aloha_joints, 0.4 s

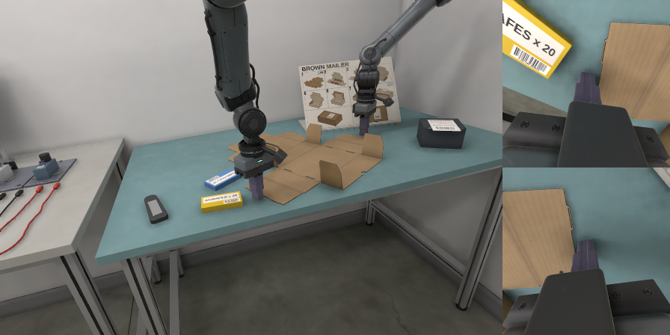R joints 42 41 -93 73 -45 -22 107, 378 -294 16, 0 0 -100, 11 -99 0, 0. L joints 47 41 -100 73 -43 -19 111, 374 307 16, -1 0 -100, -9 -100 0, 0. Torso joints 657. Base. Camera -117 733 408, 69 -58 -43, -68 -73 -10
[0.814, 0.724, -1.751, 1.275, -0.743, -0.325, 1.940, 0.00, 0.742, 0.711, -1.620, 1.268, -0.781, -0.390, 1.874, 0.00, 0.657, 0.000, 0.000, 0.000]

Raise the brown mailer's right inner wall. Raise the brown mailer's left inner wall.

[0.802, 0.702, -1.748, 1.266, -0.730, -0.340, 1.944, 0.01, 0.735, 0.694, -1.622, 1.264, -0.768, -0.407, 1.871, 0.00, 0.657, 0.000, 0.000, 0.000]
